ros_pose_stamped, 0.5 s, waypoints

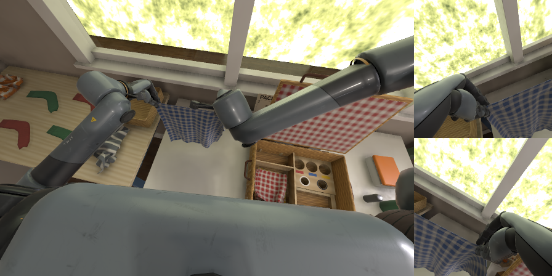R 465 1 1135, 9 15 -98, 98 -16 7, 0, tips 18 39 124, 24 55 125, 6 51 125, -13 41 63. L 479 240 1138, 6 -23 -97, -100 -3 -6, 0, tips 16 -41 125, 24 -53 126, 6 -51 125, -14 -43 56. Base. Head 6 63. Camera 113 7 1601, 45 5 -89, 10 -99 0
right_pose: {position: {x: 0.4651, y: 0.0009, z: 1.1354}, orientation: {x: -0.758, y: -0.646, z: -0.083, w: 0.027}}
right_gripper: {position: 0.0000}
right_thumb: {thumb_x: 0.0178, thumb_y: 0.0391, thumb_z: 0.1237}
right_index: {index_x: 0.0242, index_y: 0.0546, index_z: 0.1245}
right_middle: {middle_x: 0.0056, middle_y: 0.0513, middle_z: 0.1247}
right_ring: {ring_x: -0.0133, ring_y: 0.0413, ring_z: 0.0628}
left_pose: {position: {x: 0.4794, y: 0.2405, z: 1.1381}, orientation: {x: 0.710, y: -0.694, z: 0.102, w: 0.061}}
left_gripper: {position: 0.0000}
left_thumb: {thumb_x: 0.0163, thumb_y: -0.0408, thumb_z: 0.1246}
left_index: {index_x: 0.0240, index_y: -0.0530, index_z: 0.1257}
left_middle: {middle_x: 0.0056, middle_y: -0.0506, middle_z: 0.1249}
left_ring: {ring_x: -0.0136, ring_y: -0.0428, ring_z: 0.0561}
base: {forward: 0.0000, left: 0.0000, turn_left: 0.000}
head: {pan: 0.101, tilt: 1.098}

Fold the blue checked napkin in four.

right_pose: {position: {x: 0.4516, y: -0.0108, z: 1.1284}, orientation: {x: -0.752, y: -0.657, z: -0.060, w: 0.010}}
right_thumb: {thumb_x: 0.0172, thumb_y: 0.0436, thumb_z: 0.1221}
right_index: {index_x: 0.0242, index_y: 0.0523, index_z: 0.1238}
right_middle: {middle_x: 0.0056, middle_y: 0.0501, middle_z: 0.1236}
right_ring: {ring_x: -0.0133, ring_y: 0.0413, ring_z: 0.0624}
left_pose: {position: {x: 0.4707, y: 0.2438, z: 1.1315}, orientation: {x: 0.692, y: -0.718, z: 0.067, w: 0.034}}
left_thumb: {thumb_x: 0.0228, thumb_y: -0.0795, thumb_z: 0.1044}
left_index: {index_x: 0.0218, index_y: -0.0304, index_z: 0.1152}
left_middle: {middle_x: 0.0056, middle_y: -0.0337, middle_z: 0.1142}
left_ring: {ring_x: -0.0134, ring_y: -0.0426, ring_z: 0.0564}
head: {pan: 0.088, tilt: 1.095}
